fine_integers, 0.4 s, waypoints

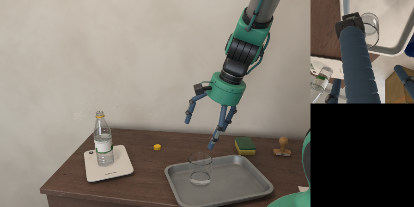R 283 -408 194, 33 -10 -94, -90 26 -34, 128. Camera 237 416 614, 23 -91 -36, -97 -23 -5
28336,-40833,19365,-17450,23269,-4130,12800

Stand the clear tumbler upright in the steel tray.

done
